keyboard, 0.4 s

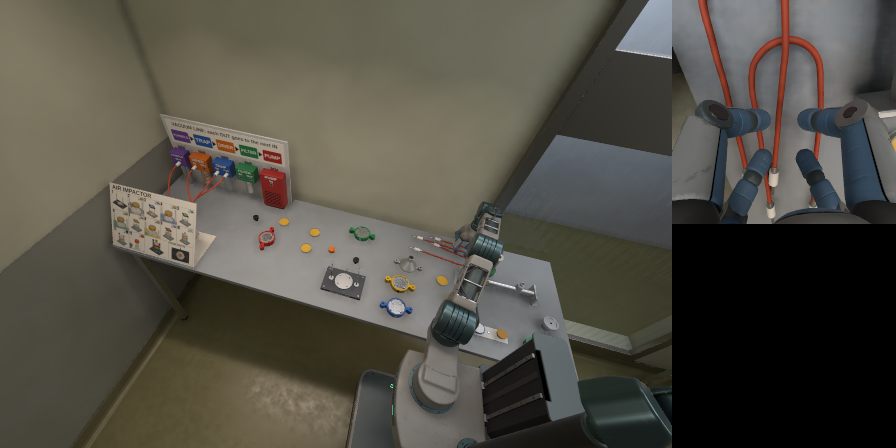R 677 1118 874, -4 100 1, -93 -3 -36, 45, tips 0 -32 157, 32 0 157, 0 32 157, -32 0 157. Base. Camera 1183, 5 75 67, 100 -6 0

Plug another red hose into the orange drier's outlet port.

> d1 f3
